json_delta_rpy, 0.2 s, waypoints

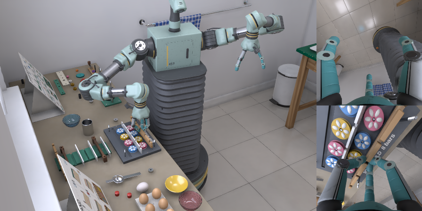R 354 -297 61, 0 1 -100, -17 99 1, 3, tips 0 -16 146, 5 4 146, -5 4 145. L 359 289 354, 0 0 -100, 34 -94 0, 142, tips 0 82 147, 71 -41 147, -71 -41 147. Base. Camera 1765 -641 1200, -79 25 -56, 30 95 -1

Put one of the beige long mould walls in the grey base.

{"right": {"position": {"x": -1.1, "y": -2.8, "z": -14.8}, "rotation": {"roll": 3.4, "pitch": 0.1, "yaw": 0.0}, "grip": 0.07, "thumb": {"thumb_x": 0.0, "thumb_y": 19.3, "thumb_z": -11.1}, "index": {"index_x": -20.8, "index_y": -13.3, "index_z": -16.8}, "middle": {"middle_x": 20.7, "middle_y": -13.2, "middle_z": -15.9}}, "left": {"position": {"x": -0.4, "y": -1.2, "z": 0.4}}, "base": {"forward": -0.3, "left": -0.1, "turn_left": 0.0}}
